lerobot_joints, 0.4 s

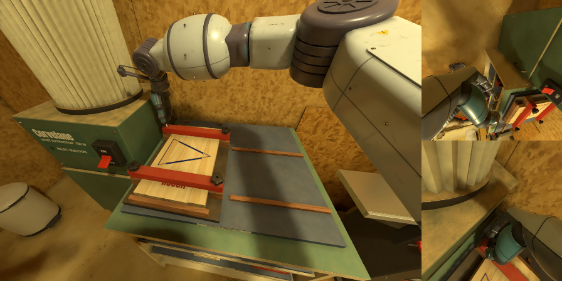R joints 141 4 -105 76 88 -72 69, 806 208 928, -26 -2 -97, 96 7 -26, 26, tips 22 35 153, 30 80 154, 5 83 154. L joints 109 140 -97 130 147 -60 83, 296 474 912, 51 -86 0, 0 0 100, 45, tips 21 -25 153, 30 -90 154, 6 -90 155. Torso joints 296. Base. Head 0 40. Camera 258 0 1255, 77 0 -64, 0 -100 0
{"right_j1.pos": 141.5, "right_j2.pos": 4.3, "right_j3.pos": -104.5, "right_j4.pos": 76.0, "right_j5.pos": 88.4, "right_j6.pos": -72.4, "right_j7.pos": 68.7, "right_grip.pos": 22, "right_thumb_x.pos": 21.5, "right_thumb_y.pos": 34.9, "right_thumb_z.pos": 152.9, "right_index_x.pos": 29.6, "right_index_y.pos": 79.9, "right_index_z.pos": 153.8, "right_middle_x.pos": 5.3, "right_middle_y.pos": 83.3, "right_middle_z.pos": 154.4, "left_j1.pos": 108.7, "left_j2.pos": 139.6, "left_j3.pos": -97.3, "left_j4.pos": 130.4, "left_j5.pos": 146.9, "left_j6.pos": -60.4, "left_j7.pos": 83.3, "left_grip.pos": 38, "left_thumb_x.pos": 21.5, "left_thumb_y.pos": -24.8, "left_thumb_z.pos": 152.7, "left_index_x.pos": 30.0, "left_index_y.pos": -90.4, "left_index_z.pos": 154.4, "left_middle_x.pos": 6.2, "left_middle_y.pos": -90.5, "left_middle_z.pos": 154.9, "t1.pos": 295.6, "forward.pos": 0.0, "left.pos": 0.0, "turn_left.pos": 0.0, "pan.pos": -0.1, "tilt.pos": 40.1}

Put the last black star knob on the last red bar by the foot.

{"right_j1.pos": 141.2, "right_j2.pos": 4.6, "right_j3.pos": -104.9, "right_j4.pos": 77.3, "right_j5.pos": 87.3, "right_j6.pos": -71.8, "right_j7.pos": 69.9, "right_grip.pos": 9, "right_thumb_x.pos": 23.0, "right_thumb_y.pos": 56.9, "right_thumb_z.pos": 146.6, "right_index_x.pos": 28.9, "right_index_y.pos": 67.9, "right_index_z.pos": 149.9, "right_middle_x.pos": 6.1, "right_middle_y.pos": 73.4, "right_middle_z.pos": 151.2, "left_j1.pos": 108.7, "left_j2.pos": 139.6, "left_j3.pos": -97.3, "left_j4.pos": 130.4, "left_j5.pos": 146.9, "left_j6.pos": -60.4, "left_j7.pos": 83.3, "left_grip.pos": 38, "left_thumb_x.pos": 21.5, "left_thumb_y.pos": -24.8, "left_thumb_z.pos": 152.7, "left_index_x.pos": 30.1, "left_index_y.pos": -90.9, "left_index_z.pos": 154.7, "left_middle_x.pos": 6.2, "left_middle_y.pos": -90.8, "left_middle_z.pos": 154.4, "t1.pos": 295.6, "forward.pos": -0.1, "left.pos": 0.0, "turn_left.pos": 0.0, "pan.pos": -0.1, "tilt.pos": 40.1}
